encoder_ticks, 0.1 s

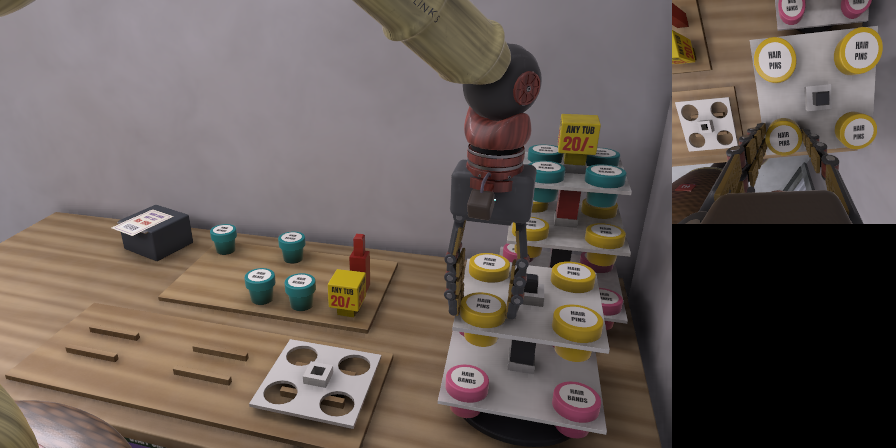R joints 37 17 28 83 0 52 -42, 521 -363 202, 0 -1 -100, 10 -100 1, 58. Torso joints 259. Base. Camera -122 -487 618, 80 42 -43, 45 -89 -4
2463,2237,2370,2990,2045,2637,1570,58,259,0,0,2048

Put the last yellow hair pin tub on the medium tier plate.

2463,2237,2370,2990,2045,2637,1570,68,259,0,0,2048
